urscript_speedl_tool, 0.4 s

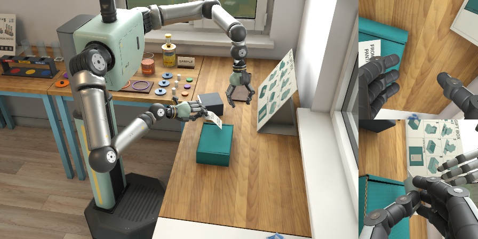R 81 948 1327, 87 30 39, 36 -93 -6, 0, tips 0 -6 144, 23 2 145, 0 8 147, -23 2 145. L 252 918 1355, 5 97 -25, 100 -4 4, 52, tips 0 36 145, 23 -34 147, 0 -34 146, -23 -34 146. Base. Camera 1913, -2 60 80, 100 3 0

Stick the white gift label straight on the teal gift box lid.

speedl(in_tool([-0.224, 0.031, -0.036, 0.03, -0.27, 0.30]), a=5) # right
rq_move(255) # right
set_thumb([0.000, 0.000, 0.000]) # right
set_index([0.000, 0.000, 0.000]) # right
set_middle([0.000, 0.000, 0.000]) # right
set_ring([0.000, 0.000, 0.000]) # right
speedl(in_tool([0.000, 0.000, 0.000, 0.00, 0.00, 0.00]), a=5) # left
rq_move(148) # left
set_thumb([0.000, 0.000, 0.000]) # left
set_index([0.000, 0.000, 0.000]) # left
set_middle([0.000, 0.000, 0.000]) # left
set_ring([0.000, 0.000, 0.000]) # left
set_base([0.000, 0.000, 0.000])
